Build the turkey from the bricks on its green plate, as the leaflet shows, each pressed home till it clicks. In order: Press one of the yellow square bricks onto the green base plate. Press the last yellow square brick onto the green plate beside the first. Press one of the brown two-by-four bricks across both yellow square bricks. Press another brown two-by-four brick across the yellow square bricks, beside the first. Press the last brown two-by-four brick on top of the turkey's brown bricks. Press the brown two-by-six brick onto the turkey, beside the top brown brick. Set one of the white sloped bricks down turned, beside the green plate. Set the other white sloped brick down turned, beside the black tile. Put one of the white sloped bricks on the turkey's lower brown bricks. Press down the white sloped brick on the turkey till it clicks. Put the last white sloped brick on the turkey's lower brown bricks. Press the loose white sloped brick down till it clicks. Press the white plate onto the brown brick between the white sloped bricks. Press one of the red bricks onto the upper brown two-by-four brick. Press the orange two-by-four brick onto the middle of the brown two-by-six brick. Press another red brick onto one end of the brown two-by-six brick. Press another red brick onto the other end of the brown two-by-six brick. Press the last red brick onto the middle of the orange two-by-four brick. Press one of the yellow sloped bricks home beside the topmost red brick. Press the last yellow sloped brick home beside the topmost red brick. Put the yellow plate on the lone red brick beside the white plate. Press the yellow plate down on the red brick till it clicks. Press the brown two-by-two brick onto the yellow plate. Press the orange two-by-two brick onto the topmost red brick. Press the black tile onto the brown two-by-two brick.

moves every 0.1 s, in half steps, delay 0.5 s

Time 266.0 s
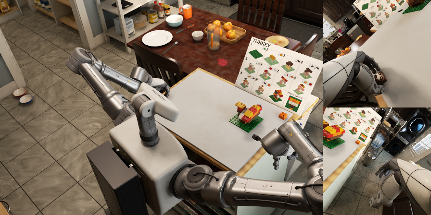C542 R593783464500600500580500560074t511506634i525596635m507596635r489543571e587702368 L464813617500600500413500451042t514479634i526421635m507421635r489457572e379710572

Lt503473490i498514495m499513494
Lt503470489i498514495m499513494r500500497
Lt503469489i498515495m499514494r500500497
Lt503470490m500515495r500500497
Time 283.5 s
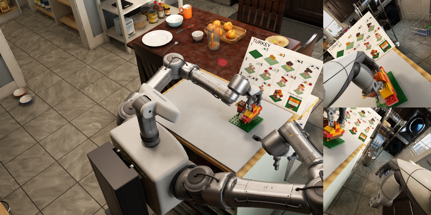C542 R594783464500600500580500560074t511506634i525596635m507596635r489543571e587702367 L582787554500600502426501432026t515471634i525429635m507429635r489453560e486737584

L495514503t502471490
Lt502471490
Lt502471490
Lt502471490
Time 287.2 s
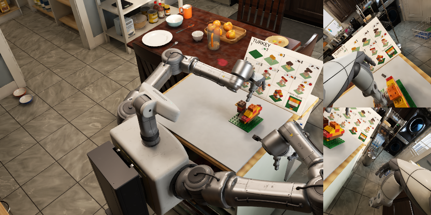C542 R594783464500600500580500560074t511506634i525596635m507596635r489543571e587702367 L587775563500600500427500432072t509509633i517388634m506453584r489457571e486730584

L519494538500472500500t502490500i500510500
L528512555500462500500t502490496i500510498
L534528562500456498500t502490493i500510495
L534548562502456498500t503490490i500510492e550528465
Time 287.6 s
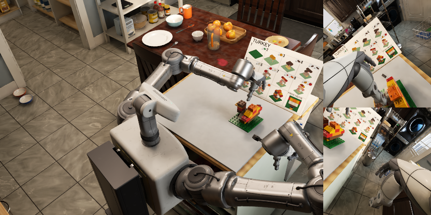C542 R594783464500600500580500560074t511506634i525596635m507596635r489543571e587702367 L587774563500600500427500431066t510504634i516392635m507453580r489457571e486730584

L530566555502460498500t502491491i500510490e546534466
L517578538502472498500t502490495i500509493e536542475
L508582522502484498500t501492498
L502582511t499499502i500503500m500500499
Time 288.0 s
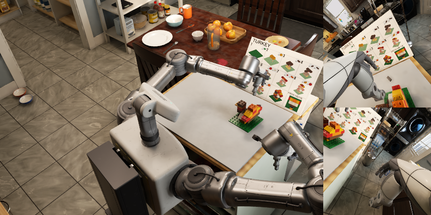C542 R594783464500600500580500560074t511506634i525596635m507596635r489543571e587702367 L592774573500600499445499416045t512490632i517406634m507453580r489457571e491730581

L497580504502498498500t498507503i500501500m500500499
L496570499t499504500i500504500m501500500
L496554499t500499498m500500501
L496534499
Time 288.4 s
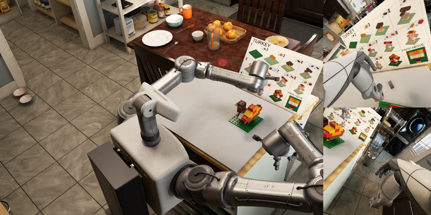C542 R594783464500600500580500560074t511506634i525596635m507596635r489543571e587702367 L598789583500600499468499405026t515478622i517419624m507453580r489457571e500736574

L496516499t501496499i500501500
Lt501496500
L496500501t500494499i501507498m500500498r500500499
Lt500499500i500500499m500500499r500500501e507498495
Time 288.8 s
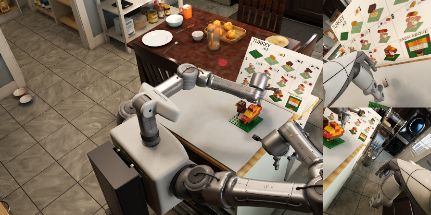C542 R594783464500600500580500560074t511506634i525596635m507596635r489543571e587702367 L599805584500600500470500405028t514481624i517422624m507453580r489457571e501747573

Lt500499500i500498500r500500501
Lm500500501
L498498500
hold
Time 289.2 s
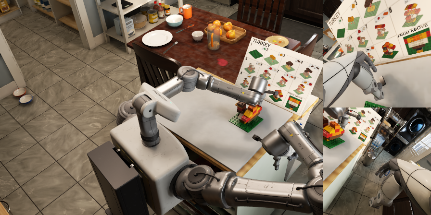C542 R594783464500600500580500560074t511506634i525596635m507596635r489543571e587702367 L599809583500600500469500405022t515476622i517424624m507453580r489457571e501750572

hold
hold
L496510499
L496522499500498500500
L498528500
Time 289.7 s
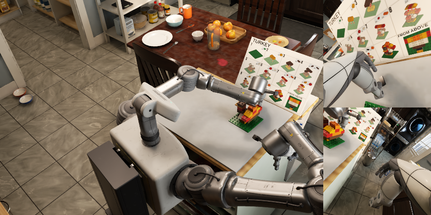C542 R594783464500600500580500560074t511506634i525596635m507596635r489543571e587702367 L599809584500600500469500405020t516475622i517424623m507453580r489457572e501749572

L498524500
L496520501
L496514501
L496508499
L498502500
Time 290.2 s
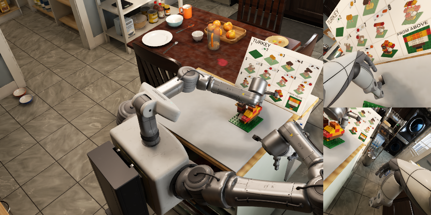C542 R594783464500600500580500560074t511506634i525596635m507596635r489543571e587702367 L599812583500600500470500405020t516475622i517424623m507453580r489457572e501751572

hold
hold
L496498499
hold
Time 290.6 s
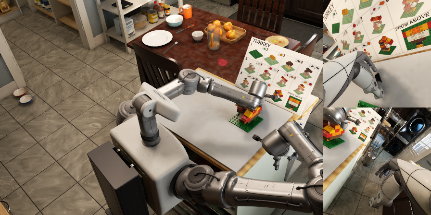C542 R594783464500600500580500560074t511506634i525596635m507596635r489543571e587702367 L599816584500600500470500404020t516475622i517424623m507453580r489457572e502754571

Lt500498500i500501500
Lt501495500i500505500
Lt501495500
Lt501495500i501505500
Lt501495500i501505500
Lt500499500i500501500
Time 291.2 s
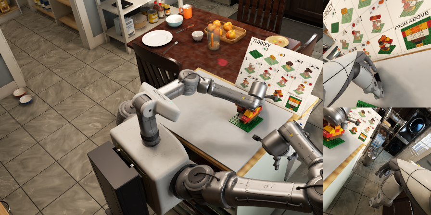C542 R594783464500600500580500560074t511506634i525596635m507596635r489543571e587702367 L599817583500600500470500405020t516475622i517424623m507453580r489457572e502754571

Lt500497499i500503499m500500499r500500499
Lt500495498i500504498m500500497r500500497
Lm500500496
Lt501493498i501506498r500500497
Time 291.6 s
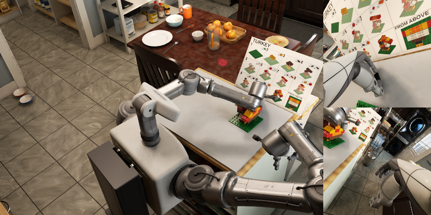C542 R594783464500600500580500560074t511506634i525596635m507596635r489543571e587702367 L599817583500600500470500404013t516470622i518428623m507453580r489457572e502754571

Li501507498m500500497r500500497
Lt501492498m500500497r500500497
hold
Lt501492498m500500497r500500497
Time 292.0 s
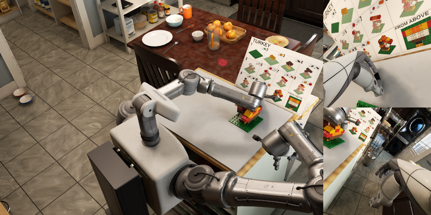C542 R594783464500600500580500560074t511506634i525596635m507596635r489543571e587702367 L599817583500600500470500405012t516469622i518428623m507453578r489456570e502754571

L496488501
L496474501t501492498m500500497r500499497
L498452500e502470502
L498436500498500500500t500493498i501508497m500499497r500499498e505460503
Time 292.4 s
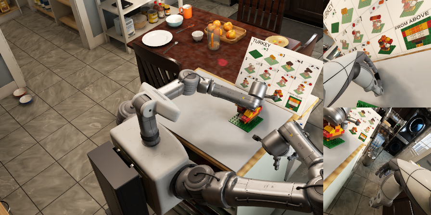C542 R594783464500600500580500560074t511506634i525596635m507596635r489543571e587702367 L599817583500600500470500405012t516469622i518428624m507453574r490456566e502754571

L492424498498502500500
L483424494498506500500m500499498r500499498
L465424483496516497500
L444426472495526495500
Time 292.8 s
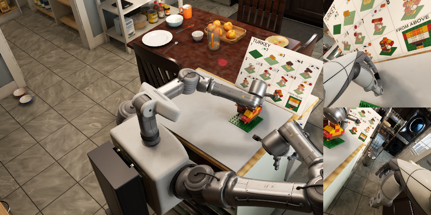C542 R594783464500600500580500560074t511506634i525596635m507596635r489543571e587702367 L599813584500600500470500405012t516469623i518428624m507453571r489456563e501753571

L426432465493536493500e414462560
L413442458491542492500
L409464455491544492500
L417488459493540493500
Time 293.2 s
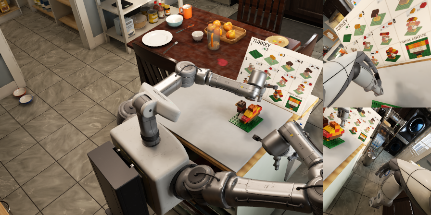C542 R594783464500600500580500560074t511506634i525596635m507596635r489543571e587702367 L597798582501600499467500406013t516469623i518428624m507452568r489455561e499744575

L437508469493530494500
L457520479495522497500
L476522489
L491514494498504500500
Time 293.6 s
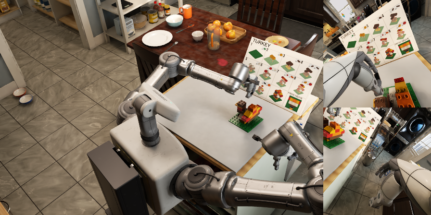C542 R594783464500600500580500560074t511506634i525596635m507596635r489543571e587702367 L581784574507600495443500418013t516469623i518428624m507452568r489454560e481736587

L496506497
hold
hold
hold
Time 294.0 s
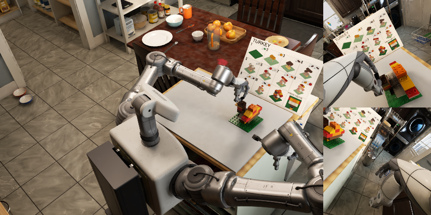C542 R594783464500600500580500560074t511506634i525596635m507596635r489543571e587702367 L570786568510599491427501431013t516469623i518428624m507452568r489454560e465738593

hold
hold
hold
L498500502
L500500502
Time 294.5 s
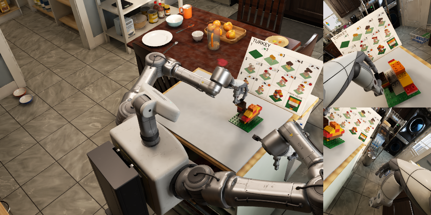C542 R594783464500600500580500560074t511506634i525596635m507596635r489543571e587702367 L569788567510599490427500432013t516469623i518428624m507452568r489454560e464740594

hold
L498500500
L496502499
L496504499
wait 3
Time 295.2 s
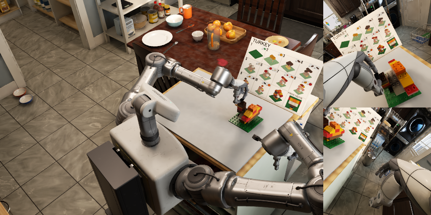C542 R594783464500600500580500560074t511506634i525596635m507596635r489543571e587702367 L569788568509599490427500432013t516469623i518428624m507452568r489454560e464740594

hold
hold
L498500498
L498498498
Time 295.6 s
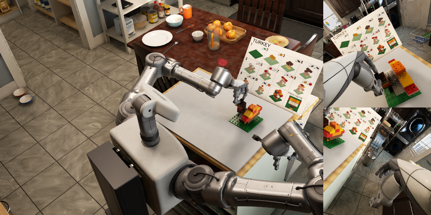C542 R594783464500600500580500560074t511506634i525596635m507596635r489543571e587702367 L569788568510599490427500432013t516469622i518428624m507452568r489454560e464740594

hold
hold
L496500499
L496502499
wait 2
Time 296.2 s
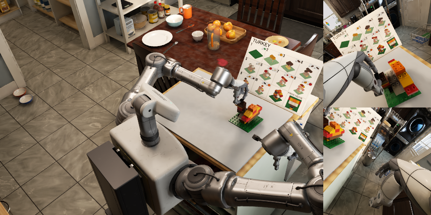C542 R594783464500600500580500560074t511506634i525596635m507596635r489543571e587702367 L569788567510599490427500432013t516469622i518428624m507452568r489454560e464740594

hold
hold
hold
L498504498t500489496i502512495m500500501r499499501
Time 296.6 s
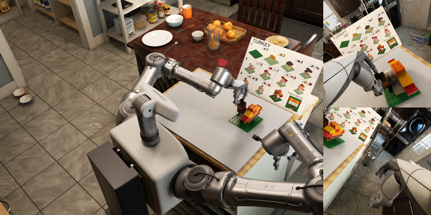C542 R594783464500600500580500560074t511506634i525596635m507596635r489543571e587702367 L569789567510599490427500432013t516469623i518428624m507452568r489454560e464740594

L498506498t501484495i503516493
L498508498t501484495r500499500
L498510498t501484495i503517493e504500499
L498510498t501484495m500500499
L498510498t501483494
Lt501483494
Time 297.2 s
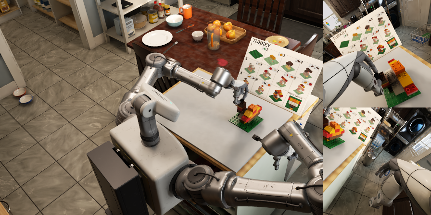C542 R594783464500600500580500560074t511506634i525596635m507596635r489543571e587702367 L569789567510599490427500432013t516469622i518428624m507452568r489454561e464740594

Lt501483494
Lt501483495
Lt501483495
Lt501483495
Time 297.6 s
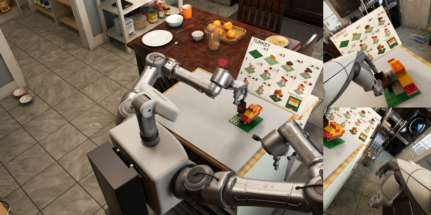C542 R594783464500600500580500560074t511506634i525596635m507596635r489543571e587702367 L569790567510599490427501432013t516469622i518428623m507452568r489453561e464740594

Lt501483494
Lt501483494
Lt501483494
Lt501487496i502512495
L498506498t500496499i500504499
L498502498t500501500i500499500
L498500500
L496494499t500501500
L496482499t500502500i500498500
L494466499t499504500i499496500m500501503r500501502
L480440496504500503500t499507500i499493500m500501506r500502505
L465418493505500505500t499509500i499491501m500500506r500501506
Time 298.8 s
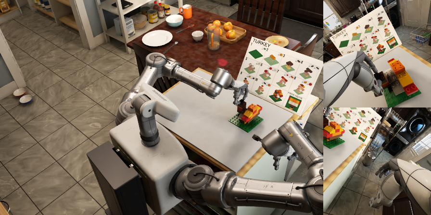C542 R594783464500600500580500560074t511506634i525596635m507596635r489543571e587702367 L570790567510599490427500432014t516470622i518428623m507452568r489453560e464740594

L441416488507500507500t498510503i499490504m500500507r500501506
L423428486510500510500t497512506i499490507m500500506r500501505e462442505
L421456486510500510500t499507505i500494505m500501505r500502504e463452503
L433486488508500510500i500498502m500500503
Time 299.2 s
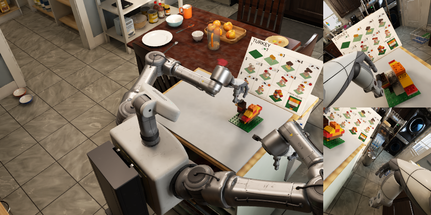C542 R594783464500600500580500560074t511506634i525596635m507596635r489543571e587702367 L569785567509599490427500432018t516473622i517425623m507452569r489454562e464738594

L455506493505502507500
L476514497503502505500r500500501
L488510498
hold
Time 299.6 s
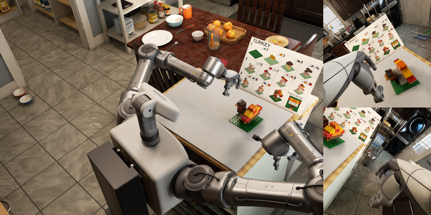C542 R594783464500600500580500560074t511506634i525596635m507596635r489543571e587702367 L556769565505600497427501432037t513486627i516412629m507453578r489456569e458727595

hold
hold
hold
hold
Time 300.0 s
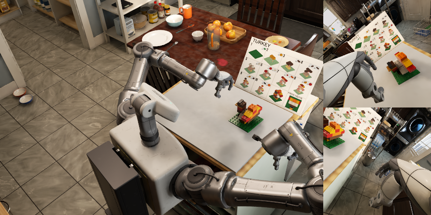C542 R594783464500600500580500560074t511506634i525596635m507596635r489543571e587702367 L548770564501600500426501432038t513487628i516411630m507453580r489457571e452724595

hold
hold
L498498500
hold
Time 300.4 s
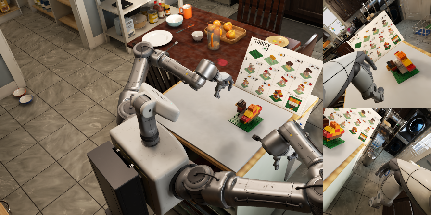C542 R594783464500600500580500560074t511506634i525596635m507596635r489543571e587702367 L547770564500600500426500432039t513487628i516411630m507453580r489457571e452724595

hold
hold
hold
hold
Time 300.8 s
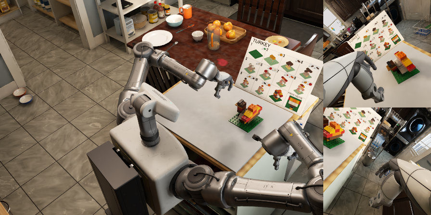C542 R594783464500600500580500560074t511506634i525596635m507596635r489543571e587702367 L547770564500600500426500432039t513487628i516411630m507453580r489457571e452724595

hold
hold
hold
hold
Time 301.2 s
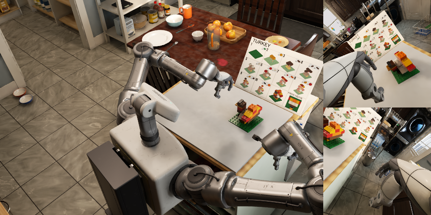C542 R594783464500600500580500560074t511506634i525596635m507596635r489543571e587702367 L547770564500600500426500432039t513487628i516411630m507453580r489457571e452724595

done
